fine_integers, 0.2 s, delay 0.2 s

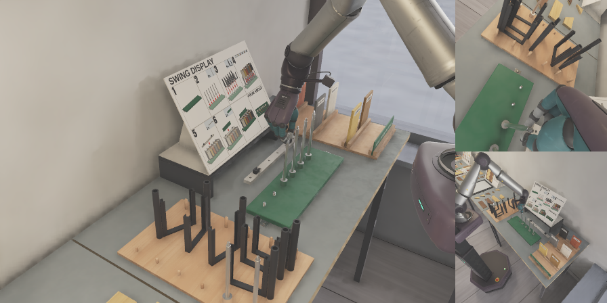R 435 -280 175, -15 -27 -95, 46 83 -31, 0, tips 15 37 124, 16 58 125, 7 44 65, -10 41 58, -21 41 52. Base. Camera 393 773 773, 17 -83 -53, -98 -21 1
43451,-28008,17475,-7561,-29278,4596,0,1512,3662,12370,1591,5753,12483,688,4354,6464,-963,4066,5780,-2142,4052,5241,0,0,0

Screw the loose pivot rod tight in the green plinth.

43525,-28156,17454,-20573,-20424,3283,0,1688,5110,11833,1773,4483,12024,687,4455,6284,-1011,4196,5652,-2153,4187,5115,4,0,-1
